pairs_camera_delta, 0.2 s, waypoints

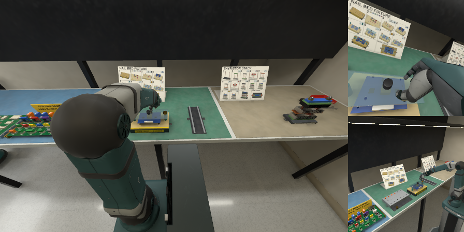R -134 -45 756, -29 58 76, 43 -62 65, 22, tips 15 21 124, 15 73 126, 7 44 74. Base. Head -92 43. Camera 648, 0 -73 -68

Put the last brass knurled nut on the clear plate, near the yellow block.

position x=-59 y=+5 z=-8 rotation rx=-0.5 ry=-5.6 rz=-7.9 grip=-1 thumb thumb_x=+0 thumb_y=+0 thumb_z=+0 index index_x=+0 index_y=+0 index_z=+0 middle middle_x=+0 middle_y=+0 middle_z=+0 | base forward=+0 left=+0 turn_left=+0.0
